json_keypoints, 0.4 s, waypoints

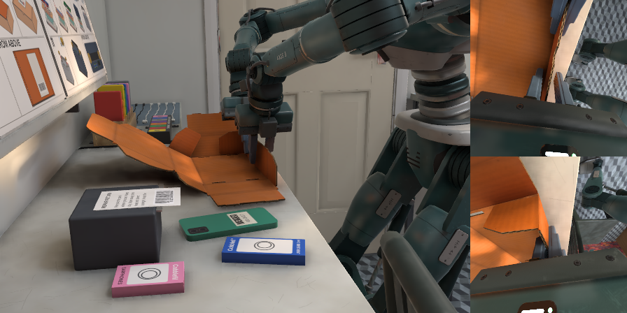R 391 -62 30, -1 37 -93, -100 -3 0, 3. L 387 23 32, 1 -36 -93, -100 -3 0, 22. Base. Camera 612 1005 302, -17 -95 -26, -98 18 -3
{"right": {"points": [392.3, -106.1, 141.1, 402.6, -61.6, 29.6, 379.9, -62.2, 29.5]}, "left": {"points": [385.8, 65.7, 144.0, 366.4, 22.5, 31.8, 408.1, 23.8, 31.9]}, "base": [0.0, 0.0, 0.000]}

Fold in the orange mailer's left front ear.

{"right": {"points": [393.2, -106.7, 138.9, 401.4, -61.7, 27.5, 381.4, -62.2, 27.6]}, "left": {"points": [385.8, 76.4, 170.7, 365.6, 34.0, 58.3, 407.3, 35.2, 58.1]}, "base": [-0.5, -0.2, 0.000]}
